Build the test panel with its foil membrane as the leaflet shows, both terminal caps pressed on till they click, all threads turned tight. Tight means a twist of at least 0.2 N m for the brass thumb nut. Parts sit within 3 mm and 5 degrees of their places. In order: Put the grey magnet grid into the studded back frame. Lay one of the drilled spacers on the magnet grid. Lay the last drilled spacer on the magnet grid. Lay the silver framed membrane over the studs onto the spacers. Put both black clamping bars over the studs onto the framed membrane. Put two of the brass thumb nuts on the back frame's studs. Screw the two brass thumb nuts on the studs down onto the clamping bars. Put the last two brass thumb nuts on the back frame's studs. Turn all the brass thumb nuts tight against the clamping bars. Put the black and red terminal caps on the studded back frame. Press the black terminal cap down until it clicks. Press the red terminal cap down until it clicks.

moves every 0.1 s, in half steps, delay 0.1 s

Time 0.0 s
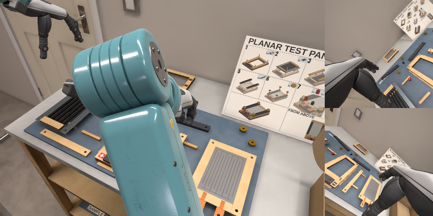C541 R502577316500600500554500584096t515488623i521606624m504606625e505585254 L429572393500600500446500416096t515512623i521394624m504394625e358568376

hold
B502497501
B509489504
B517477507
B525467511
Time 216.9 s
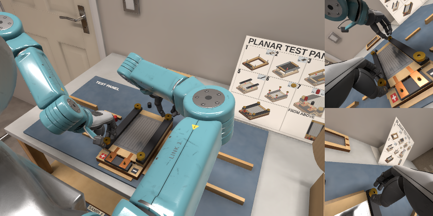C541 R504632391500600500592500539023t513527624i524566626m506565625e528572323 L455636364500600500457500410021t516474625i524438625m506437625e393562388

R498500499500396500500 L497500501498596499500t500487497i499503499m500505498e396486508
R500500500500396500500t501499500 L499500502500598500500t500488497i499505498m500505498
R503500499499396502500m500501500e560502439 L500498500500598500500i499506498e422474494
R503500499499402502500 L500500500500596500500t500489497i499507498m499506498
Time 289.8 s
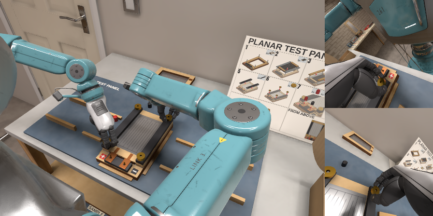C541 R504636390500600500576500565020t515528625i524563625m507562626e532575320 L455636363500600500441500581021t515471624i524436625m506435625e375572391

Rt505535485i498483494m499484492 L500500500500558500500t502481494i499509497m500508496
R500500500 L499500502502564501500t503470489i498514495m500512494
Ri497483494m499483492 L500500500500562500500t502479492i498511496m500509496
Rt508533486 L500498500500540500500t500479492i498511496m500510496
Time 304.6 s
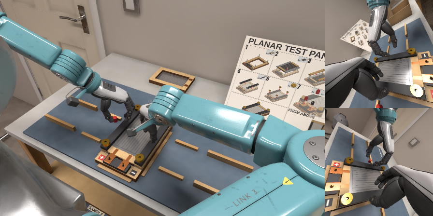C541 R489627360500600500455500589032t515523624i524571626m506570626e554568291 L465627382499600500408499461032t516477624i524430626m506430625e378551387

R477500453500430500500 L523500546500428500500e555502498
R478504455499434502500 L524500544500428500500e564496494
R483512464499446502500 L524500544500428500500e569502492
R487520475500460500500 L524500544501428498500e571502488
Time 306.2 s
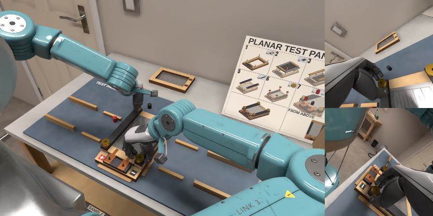C541 R483636348500600500411500546032t515523624i524571626m506570626e555575290 L476636403500600500498500400032t516477624i524430626m506430625e407561384

hold
Rt500504500i500495500m500495500 L501500498t499495500i500506500m500505500
Rt500510500 Lt499490500
Ri500494500m500495500 L499500497t500495500i500506500m500505500
R500500500500504500500t500503500i500494500m500494500 L498500499498506499500t500496500i500506500m500505500
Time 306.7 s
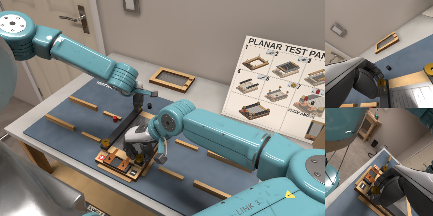C541 R483636348500600500411500546022t515529624i524566626m506566626e555575290 L476636403500600500498500400022t515472625i524435626m506434625e407561384

R499500502500518500500t500499500i500499500m500499500 L500500500500518500500t500502500i500501500m500505500
R500500500500534500500t500507498i499496499m500497499 L500500500500534500500t500493498i499504499m500503499
R501502498500554500500t501516495i499493497m500494497e503502488 L500500500500554500500t501484495i498507497m500505497
R499502497500568500500t502521493i499491497m500491496e506530487 L500500500500570500500
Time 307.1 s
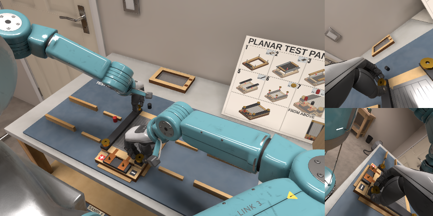C541 R483636348500600500424501565019t513530624i523563625m507565626e556574288 L476636403500600500475500403018t515470624i524437626m506437625e401561386

R500502500500580500500t504520494m499489495e501546498 L500500500500580500500
R502502501500590500500t507519493i499494498m498487494 L500500500498588499500i499508498e437498514
R504500502500574500500t510519494m498487495 L500498500499570497500
R506502505500540500500t512520494i499497499 L500498500501534498500t499487496i498509497m500506498
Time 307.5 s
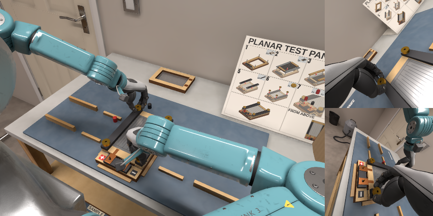C541 R482636347500600500464500593018t510531624i523559624m508568626e556580289 L476636403500600500430500428017t517468624i524436626m506437625e392560388

Rt504519494i499494498m499491497 Lt499485495i498511496m500507497
R502500501t500519494m499492497 Lt499484495
Lt499483494m500508497
R502500501499506497500 L501498498500506500500
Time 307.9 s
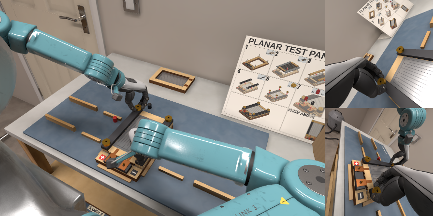C541 R482636348499600500474500597016t514531624i524560624m506565625e555582291 L476636403500600501425501434016t516468624i524437625m506437625e389561389

R502500501499528497500t500518494 L501498498499530502500
R502500501500548500500 L500500500497554501500
R502500501500560500500 L500500500498564499500
R502500501500558500500 L501498498501562498500
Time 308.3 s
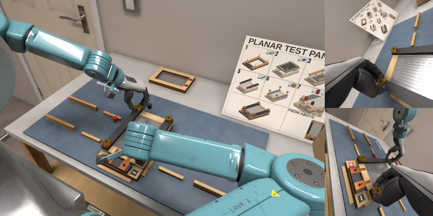C541 R482636348499600500503500600016t510532623i524560624m506565625e551584297 L475636403500600500408500460015t518467623i524437625m505438625e385562389

R504500502499538497500 L502498496501540498500t496484495i498511497
hold
L502498495t492484494i498512496m501506497
hold
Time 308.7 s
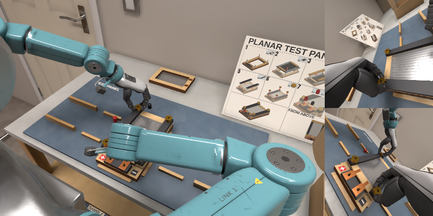C541 R482636348500600500519500598015t508532623i524559624m506566625e548586302 L476636403501600500403501477015t519468624i524438625m505437625e384564390

hold
R504500500500500500500t503509498i499497499m500495499 L500500500499528502500t495479492i498511496m500510495
R504498500500498500500t500501500i500501500m500499500 L500500500501554503500e492564508
R506494501498488499500t500499500m500501500 L499500502500556500500t495478492e495576506
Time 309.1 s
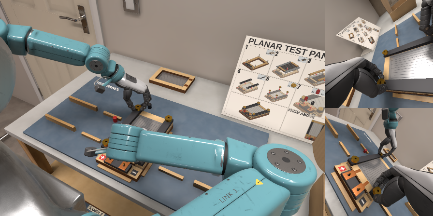C541 R482636348499600501518499598016t508532623i524560624m506566626e548586302 L476636402500600500401500489015t518468624i524439625m506437624e384566390

R506484501498464499500t500499500i500502500m500501500 L498500504501532498500i499508498
R504478500498450499500t500498500i500502500m500502500 Lt492479492m500511496
R501480498500460500500t500498500i500502500m500503500 L501500503500502500500t491479491
R499490502500464500500t503494500i500506500m500504499e517482472
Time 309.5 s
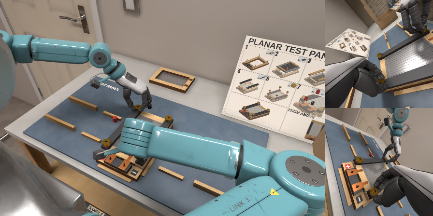C541 R483633348500600500494500600020t507530623i524562624m506568626e552583296 L476636402501600500400501508013t520467624i524441625m505437624e383575391

R499502502498440499500t505494501i500506501m500502500e519482462 L501500503
R502512501498424499500t506496501i499505501m500501500 Lt489480491m501511495
R502520501502436501500
R502522501501458503500t503499500i500502500
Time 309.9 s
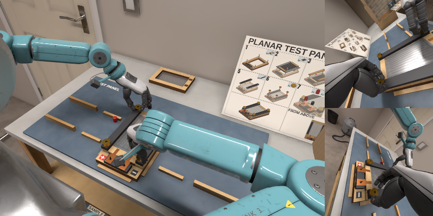C541 R483634348501600500450500587031t513524624i524569625m506571626e556580288 L476636402501600500400501508013t520467623i524441625m505437624e383575391

R502514501i500501500
R502506501500494500500 Lt488479491i498507497
hold
hold
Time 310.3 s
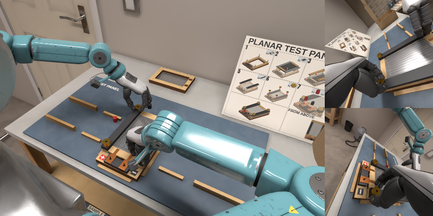C541 R483636348500600500442500582032t515523624i524570625m506571626e556581287 L476636402501600500400501508013t519467623i524441624m505437624e383575391

R502500501t500501500i500499500m500498499 L501498503502498501500t490482493i499505498m500510496
R504500502t500507500i500494500m500492499 L503496503502492501500t495493498i500502500m500504499
Rt500508500i500492500m500492500 L503486503500470500500t500501500i500500501m500499500
R502500501500504500500t501508498i500497499m500497499 L502478505500448500500t500501500i500499500
